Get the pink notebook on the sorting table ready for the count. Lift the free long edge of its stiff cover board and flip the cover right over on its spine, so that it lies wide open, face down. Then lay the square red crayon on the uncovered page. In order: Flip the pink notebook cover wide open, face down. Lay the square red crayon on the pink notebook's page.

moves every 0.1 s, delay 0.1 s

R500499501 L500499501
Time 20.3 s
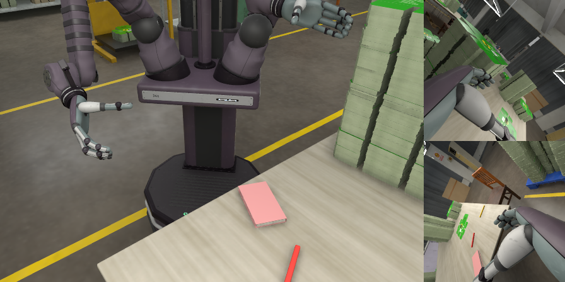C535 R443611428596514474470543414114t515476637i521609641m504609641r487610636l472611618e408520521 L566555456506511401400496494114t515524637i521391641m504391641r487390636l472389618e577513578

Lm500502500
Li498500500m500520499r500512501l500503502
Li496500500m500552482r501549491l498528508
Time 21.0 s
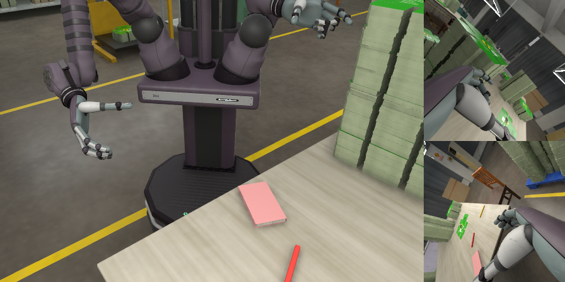C535 R443611428596514474470543414114t515476637i521609641m504609641r487610636l472611618e408520521 L566555456506511401400496494084t515525637i516391641m506461598r490464597l474460608e577513578

Lm500501496r501500492l502498483
Lt500499500i500501500m500500498l501499494
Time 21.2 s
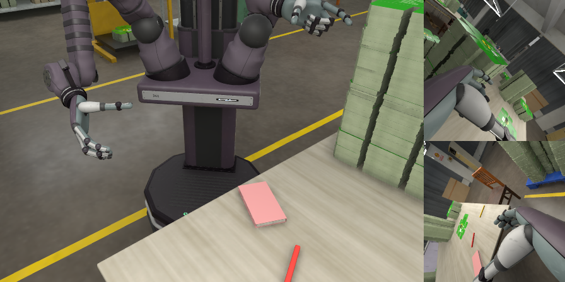C535 R443611428596514474470543414114t515476637i521609641m504609641r487610636l472611618e408520521 L566555456506511401400496494082t515525637i515391641m507465582r491468575l477469569e577513578

L494502498502500501500t500489502i500512500r500500498
L483506494506500502500t500486502i500512500
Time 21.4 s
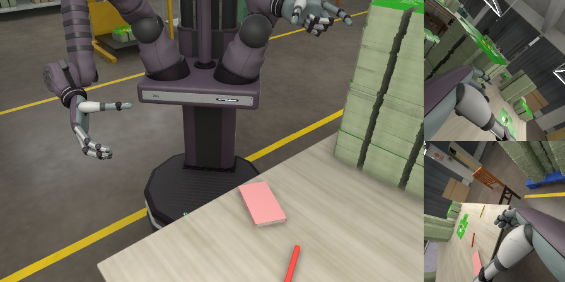C535 R443611428596514474471543414114t515476637i521609641m504609641r487610636l472611618e408520521 L566555456506511401400496494082t515525637i515391641m507465580r491468571l478469564e577513578

L471512487510500503500t500485502i500512500
L464518481513500504500i500512500
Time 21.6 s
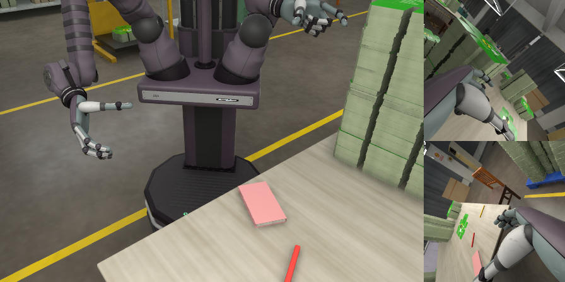C535 R443611429596514474470543414114t515476637i521609641m504609641r487610636l472611618e408520521 L564556455506513401400496493068t515516639i515401641m507465580r491468570l478468563e576512576

L461525474516501505500i500512500
L461531469518501505500i500512500
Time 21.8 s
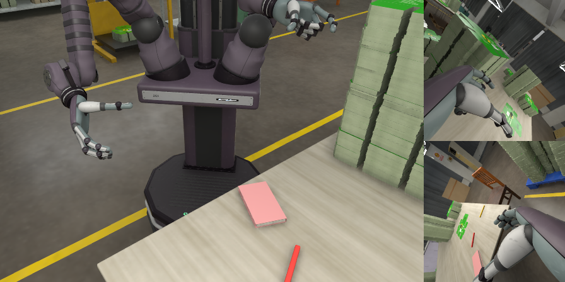C535 R443611428596514474470543414114t515476637i521609641m504609641r487610636l472611618e408520521 L558559453506520402400494493056t515508642i515408641m507465580r491468570l478468563e575509569

L463536465519501504500t500496498i500512500
L466540463519502503500t500491499i500512500
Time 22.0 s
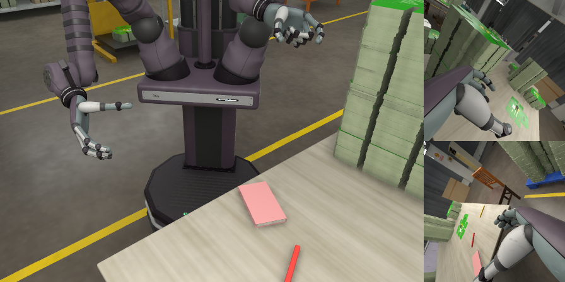C535 R443611428596514474470543414114t515476637i521609641m504609641r487610636l472611618e408520521 L551565448505530405401492492051t515506640i515416641m507465580r491468570l478468563e572507559

L470542462519502502500t500489500i500510500
L474544461519502501500t500489500i500505500
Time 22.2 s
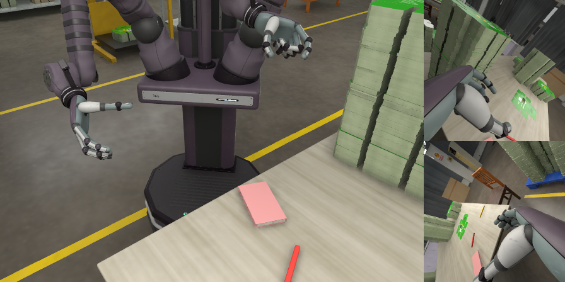C535 R443611428596514474470543415114t515476637i521609641m504609641r487610636l472611618e408520521 L545572442504541409401491492042t515501640i515424641m507465580r491468570l478468563e568505546

L476545461519501499500t500491500i500503500
L478547461519501497500t500493500
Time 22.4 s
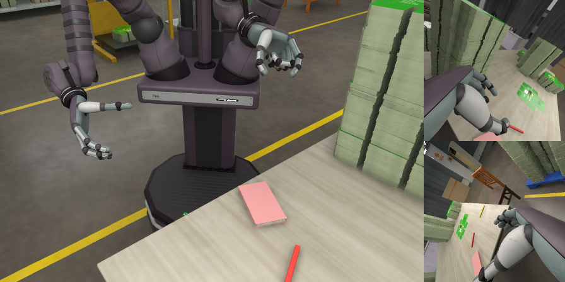C535 R443611428596514474470543415114t515476637i521609641m504609641r487610636l472611618e408520521 L540580435503551414401492492032t515494640i515429641m507465580r491468570l478468563e565505535

L480549462519500495500t500504500i500502500
L483551463520500494500t500497500i501509498m500500498r500500498l500500498
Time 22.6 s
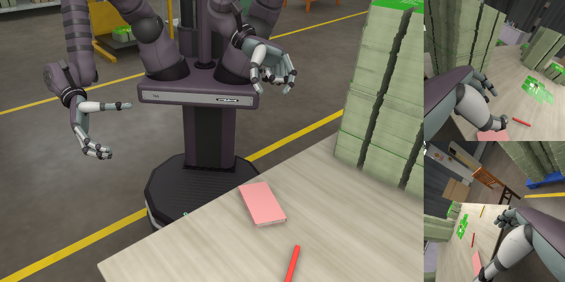C535 R443611428596514474470543415114t515476637i521609641m504609641r487610636l472611618e408520521 L536589428503561421401494491026t515489640i515430641m507465580r491468570l478468563e560507523

L485552464520499492500t500498500i500499500m499500500r499500500l500500499
L486554466520499491500i500497501m500500501r500500501
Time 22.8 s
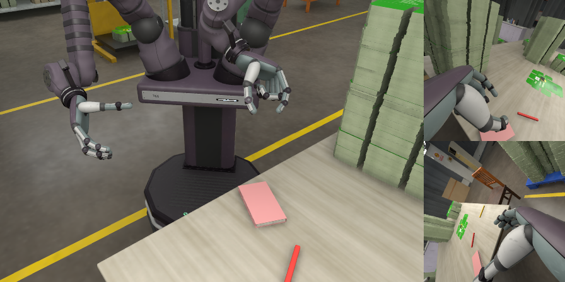C535 R443611428596514474470543415114t515476637i521609641m504609641r487610636l472611618e408520521 L532598422506569428400499491027t515491640i515434640m507465579r491468570l478468563e556511512

L487555468519498489500t500501500i500497501m500500501r500500501l500500501
L488557471519497489500t500498500i500499500
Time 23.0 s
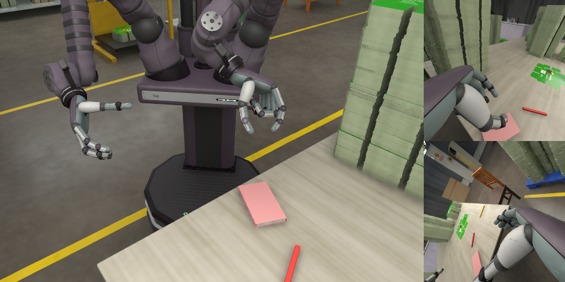C535 R443611428596514474470543415114t515476637i521609641m504609641r487610636l472611618e408520521 L530608417511577437401506490025t515488640i515431641m506465580r491468570l478468562e550516500

L490556474518497488500
L492554478517496488500
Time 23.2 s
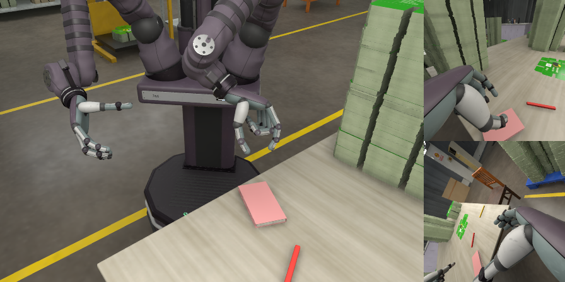C535 R443611428596514474470543415114t515476637i521609641m504609641r487610636l472611618e408520521 L528618412517583447401514489025t515488640i515431641m506465580r491468570l478468563e544524490

L494549484515497489500
L496543489512496491500
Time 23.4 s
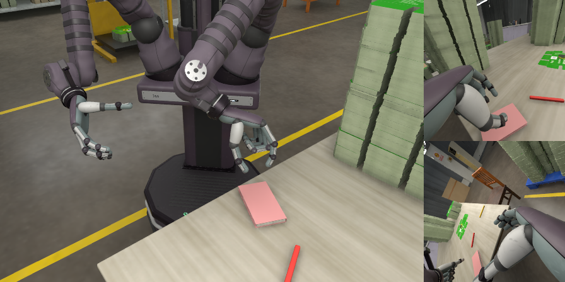C535 R443611428596514474470543415114t515476637i521609641m504609641r487610636l472611618e408520521 L527628408524587457403522489024t515486640i515431641m506465580r491468570l478468563e538533482

L497536494509498494500
L499528497505499496500
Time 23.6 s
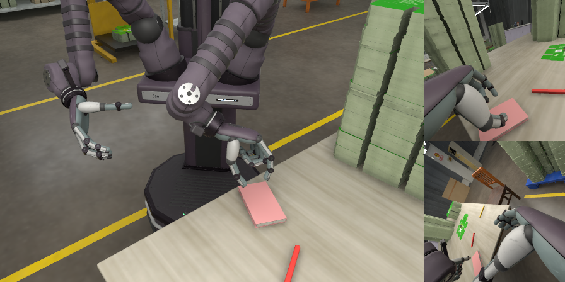C535 R443611428596514474470543415114t515476637i521609641m504609641r487610636l472611618e408520521 L526636406531588465405529489023t515486640i515431641m506465580r491468570l478468563e533541476

L500519499
hold
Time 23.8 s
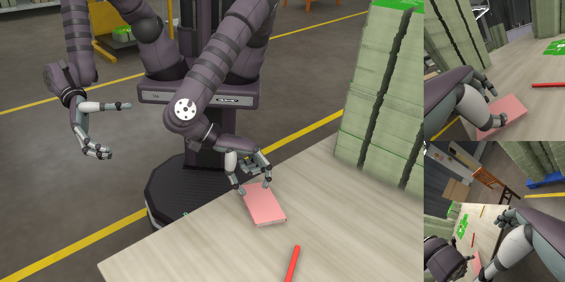C535 R443611428596514474470543414114t515476637i521609641m504609641r487610636l472611618e408520521 L526641405534589469406532489023t515486640i515431641m506465580r491468570l478468563e530546473

hold
hold
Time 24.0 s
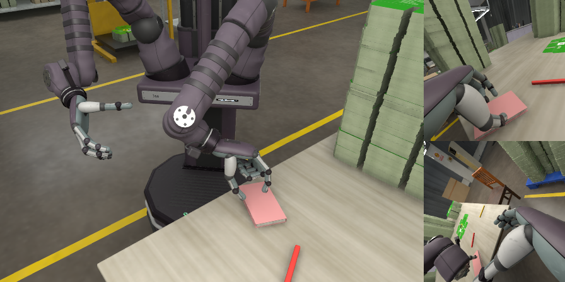C535 R443611428596513474470543414114t515476637i521609641m504609641r487610636l472611618e408520521 L526644405535589469406533490023t515486640i515431641m506465580r491468570l478468563e530548472

hold
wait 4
L499504504500499500500
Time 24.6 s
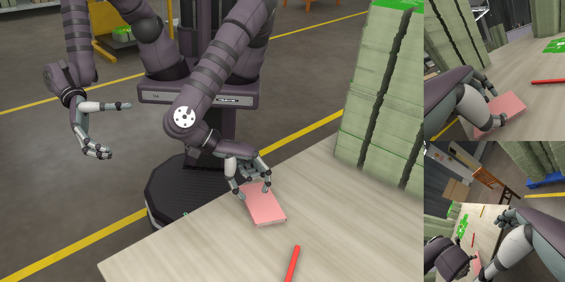C535 R443611428596513474471543414114t515476637i521609641m504609641r487610636l472611618e408520521 L526644405534589469406533490023t515486640i515431641m506465580r491468570l478468563e530548472

L497510507
L497513507
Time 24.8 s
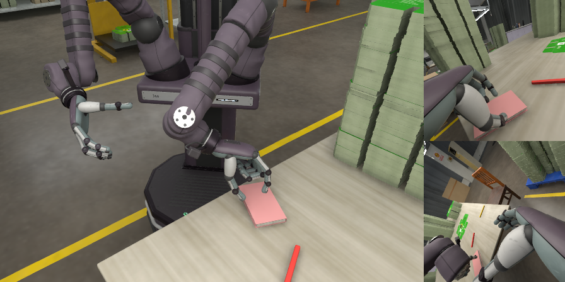C535 R443611428596513474471543414114t515476637i521609641m504609641r487610636l472611618e408520521 L526644406534589469406533489023t515486640i515431641m506465580r491468570l478468563e530548472

L498513504
L500514501
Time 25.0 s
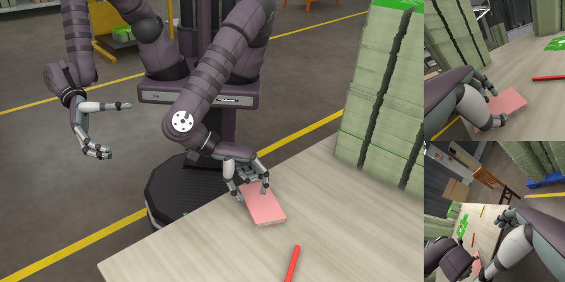C535 R443611428596513474471543414114t515476637i521609641m504609641r487610636l472611618e408520521 L525647407535589469406533489023t515486640i515431641m506465580r491468570l478468563e529549472

L501516501
L501515501
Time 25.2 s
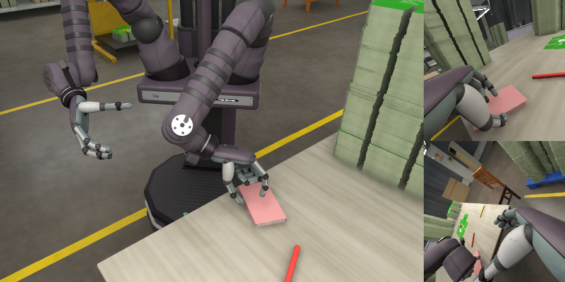C535 R443611428596513474471543414114t515476637i521609641m504609641r487610636l472611618e408520521 L525649407535589469406533489023t515486640i515431641m506465580r491468570l478468563e528551471

L502512501
L504506501
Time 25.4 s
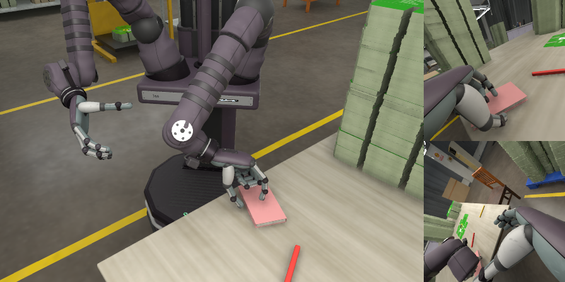C535 R443611428596513474471543414114t515476637i521609641m504609641r487610636l472611618e408520521 L525652407535589469406533489023t515486640i515431641m506465580r491468570l478468563e528553470

L506503502
L508502503
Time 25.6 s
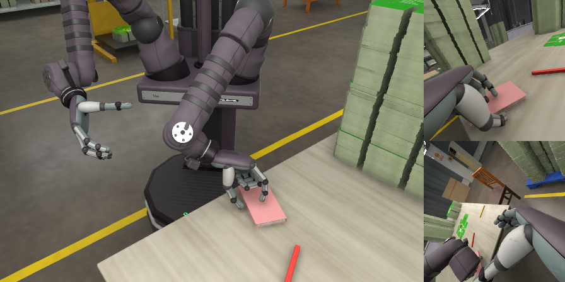C535 R443611429596513474471543414114t515476637i521609641m504609641r487610636l472611618e408520521 L525653407534589469406533489023t516485640i515431641m506465580r491468570l478468563e528553470

L508501503t498500500
L507498502
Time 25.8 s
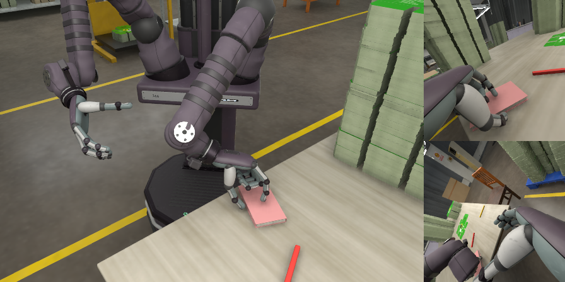C535 R443611429596513474471543414114t515476637i521609641m504609641r487610636l472611618e408520521 L526653407534589469406532489023t517485640i515431641m506465580r491468570l478468563e528553470

L505495502
L505491502t497501500
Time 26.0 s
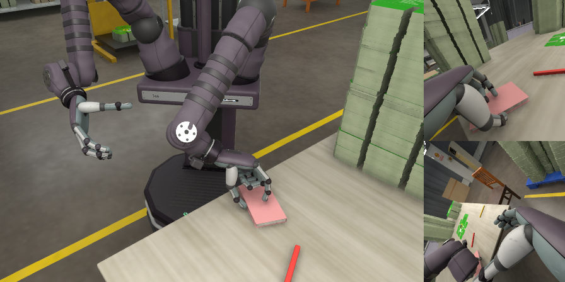C535 R443611428596513474471543414114t515476637i521609641m504609641r487610636l472611618e408520521 L527653407534589469406532489023t516485640i515431641m506465580r491468570l478468563e529552470

L505486502t499500500
L506483502
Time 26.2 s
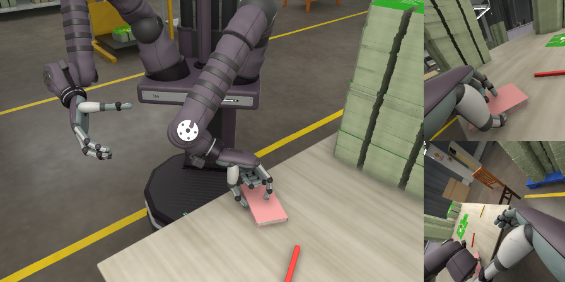C535 R443611428596513474471543414114t515476637i521609641m504609641r487610636l472611618e408520521 L528651408535589469406533489023t514486640i515431641m506465580r491468570l478468563e530552471

L507480503t501500500
L510479504
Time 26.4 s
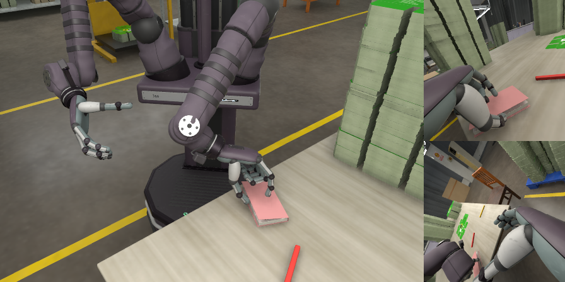C535 R443611428596513474471543414114t515476637i521609641m504609641r487610636l472611618e408520521 L529648408535589469406533489023t514486640i515431641m506465580r491468570l478468563e531550471

L512479504
L515480504
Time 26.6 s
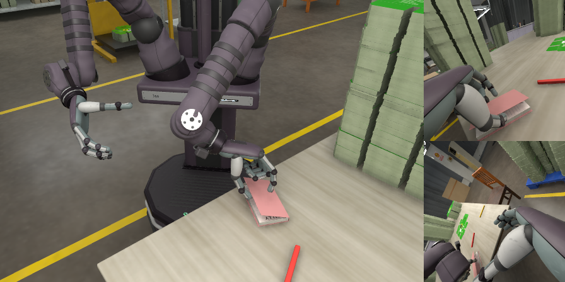C535 R443611428596513474471543414114t515476637i521609641m504609641r487610636l472611618e408520521 L530645408535589469406533489023t515486640i515431641m506465580r491468570l478468563e532547473

L518482505
L523483506
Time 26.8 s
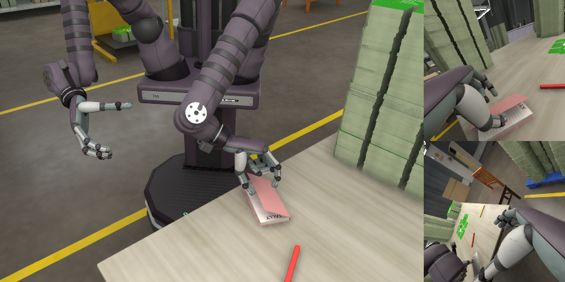C535 R443611428596513474471543414114t515476637i521609641m504609641r487610636l472611618e408520521 L533642409534589469406533489024t515486640i515431641m506465580r491468570l478468563e534544474

L527484508
L532486509
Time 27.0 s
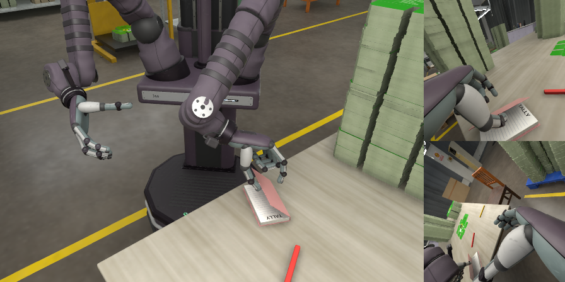C535 R443611428596513474471543414114t515476637i521609641m504609641r487610636l472611618e408520521 L537639410535589469406533489023t515486640i515431641m506465580r491468570l478468563e537541476

L535489510
L538494510
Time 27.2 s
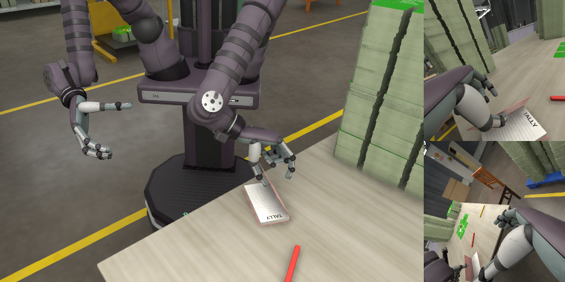C535 R443611428596513474471543414114t515476637i521609641m504609641r487610636l472611618e408520521 L542637411534589469406533489023t515486640i515431641m506465580r491468570l478468563e540538478

L538501510
L535509510
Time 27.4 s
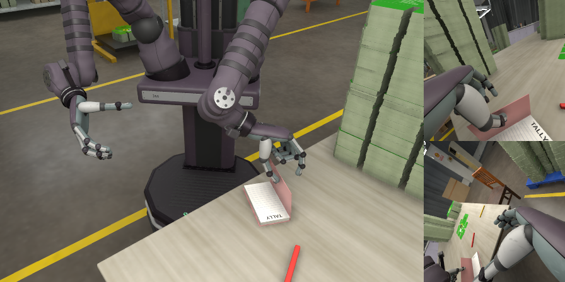C535 R443611428596513474471543414114t515476637i521609641m504609641r487610636l472611618e408520521 L549636412535589469406533489023t515486640i515431641m506465580r491468570l478468563e544535480

L532517509
L526522508
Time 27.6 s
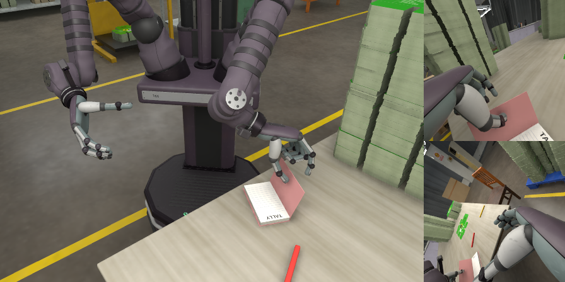C535 R443611428596513474471543414114t515476637i521609641m504609641r487610636l472611618e408520521 L555638414535589469406533489023t515486640i515431641m506465580r491468570l478468563e547534481

L521524506
L513520504
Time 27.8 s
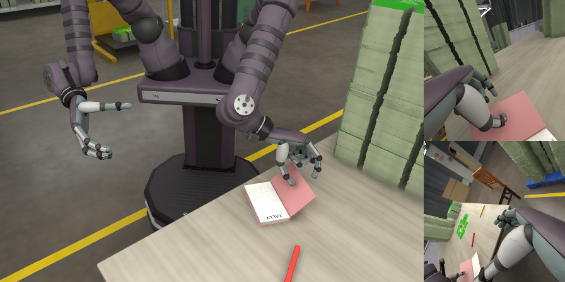C535 R443611428596514474471543414114t515476637i521609641m504609641r487610636l472611618e408520521 L559642415535589469406533489023t515486640i515431641m506465580r491468570l478468563e549535480

L508515503
L504508502
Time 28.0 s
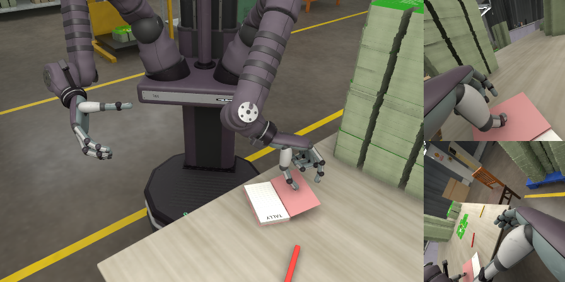C535 R443611428596514474471543414114t515476637i521609641m504609641r487610636l472611618e408520521 L561645415535589469406533489023t515486640i515431641m506465580r491468570l478468563e550537479

hold
hold
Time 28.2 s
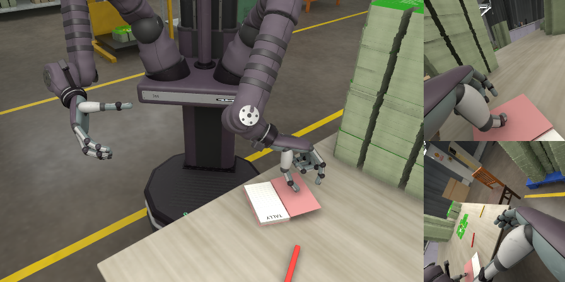C535 R443611428596514474471543414114t515476637i521609641m504609641r487610636l472611618e408520521 L562647416535589469406533489023t515486640i515431641m506465580r491468570l478468563e550538478

hold
L499491498500502500500
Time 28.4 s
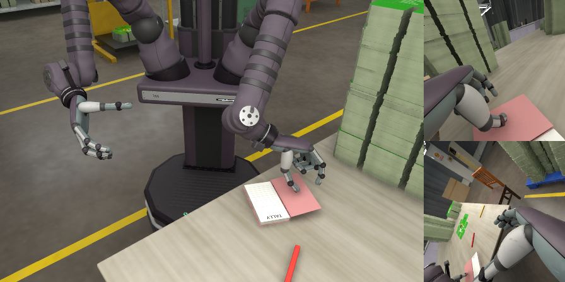C535 R443611428596514474471543414114t515476637i521609641m504609641r487610636l472611618e408520521 L562647416535589469406533489023t515486640i515431641m506465580r491468570l478468563e550538478

L498483494500504502500
L495475485500507504500
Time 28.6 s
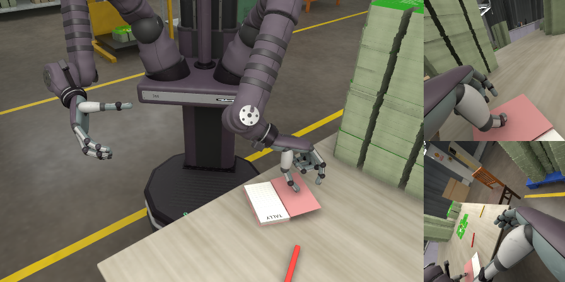C535 R443611428596514474471543414114t515476637i521609641m504609641r487610636l472611618e408520521 L562646415534589469406533490023t515486640i515431641m506465580r491468570l478468563e550538478

L493474475499509506500
L489478462499512508500
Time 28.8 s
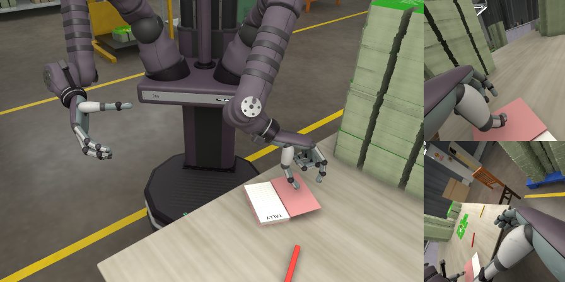C535 R443611428596513474471543414114t515476637i521609641m504609641r487610636l472611618e408520521 L561642413531590468405530494023t515486640i515431641m506465580r491468570l478468563e551535481

L486483452499515509500
L484489445499516510500
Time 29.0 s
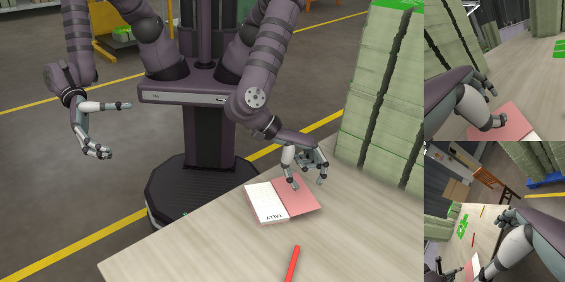C535 R443611428596513474471543414114t515476637i521609641m504609641r487610636l472611618e408520521 L558638406524591465403526500023t515486640i515431641m506465580r491468570l478468563e552533482

L482495441499517510500
L482501440498517511500
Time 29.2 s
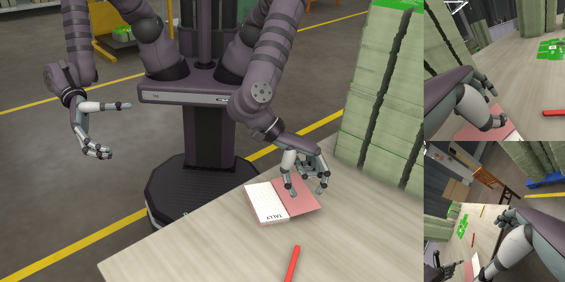C535 R443611428596514474470543414114t515476637i521609641m504609641r487610636l472611618e408520521 L555637396515592463403520510023t515486640i515431641m506465580r491468570l478468563e554534482

L482507440498518511500
L483512442498517511500
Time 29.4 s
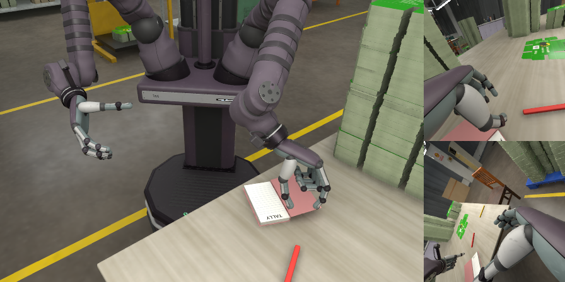C535 R443611428596514474470543414114t515476637i521609641m504609641r487610636l472611618e408520521 L551637385506592462403514519023t515486640i515431641m506465580r491468570l478468563e554537480

L484517445498517510500
L486521453498515509500
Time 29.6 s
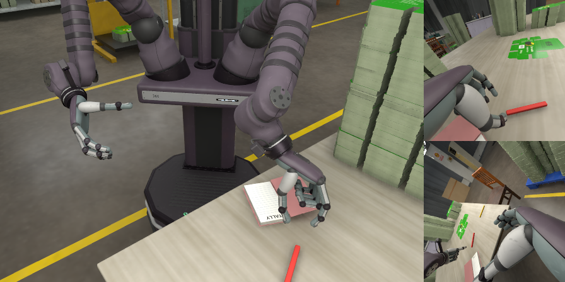C535 R443611428596514474470543414114t515476637i521609641m504609641r487610636l472611618e408520521 L547639375496592462405508529023t515486640i515431641m506465580r491468570l478468563e555542477

L490524463498513508500
L493524476499509506500
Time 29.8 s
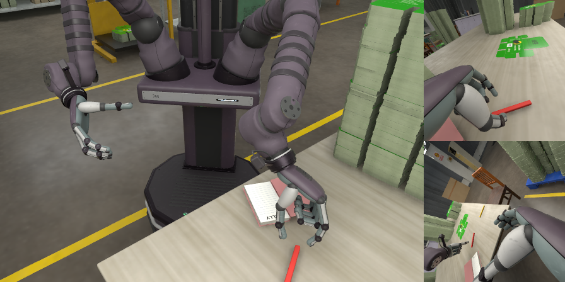C535 R443611428596514474470543415114t515476637i521609641m504609641r487610636l472611618e408520521 L544643367489592462407504537023t515486640i515431641m506465580r491468570l478468563e556548473

L496522486499505504500
L497515494
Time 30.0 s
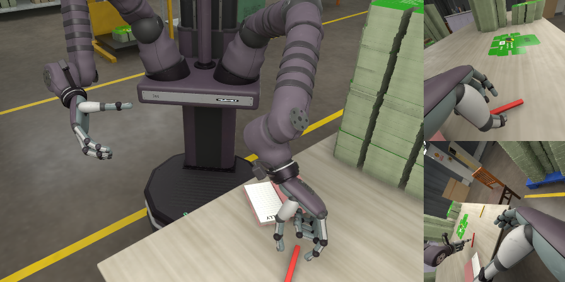C535 R443611428596514474470543414114t515476637i521609641m504609641r487610636l472611618e408520521 L543647363484591463409501542023t515486640i515431641m506465580r491468570l478468563e557553471

L499508498
hold
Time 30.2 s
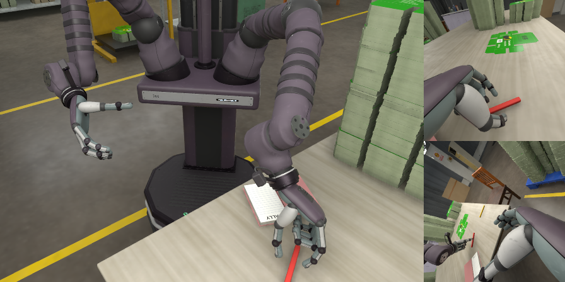C535 R443611428596514474470543414114t515476637i521609641m504609641r487610636l472611618e408520521 L542650362482591462410500543023t515486640i515431641m506465580r491468570l478468563e557556470

hold
hold
L500504501t500495500i500505500
